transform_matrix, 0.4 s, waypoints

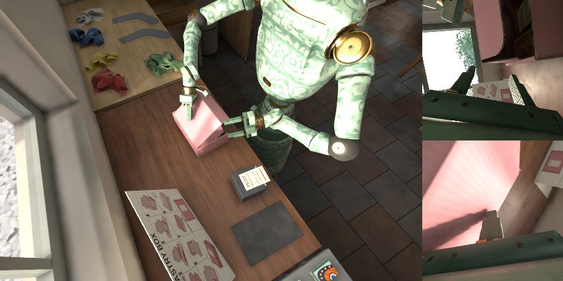R 543 -65 128, 34 42 -84, 53 66 54, 0. L 429 103 155, 90 -39 -18, -4 34 -94, 68. Base. Camera 737 533 950, -23 -45 -86, -86 50 -4
right matrix: -0.780 0.527 0.339 0.543 0.626 0.659 0.416 -0.065 -0.004 0.536 -0.844 0.128; gripper: 0.000
left matrix: -0.433 -0.042 0.900 0.429 -0.852 0.343 -0.394 0.103 -0.293 -0.938 -0.184 0.155; gripper: 0.068
base: 0.000 0.000 0.000

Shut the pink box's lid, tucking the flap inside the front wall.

right matrix: -0.780 0.528 0.338 0.543 0.626 0.659 0.417 -0.065 -0.003 0.536 -0.844 0.128
left matrix: -0.567 -0.177 0.804 0.371 -0.816 0.253 -0.520 0.054 -0.111 -0.951 -0.288 0.183; gripper: 0.016
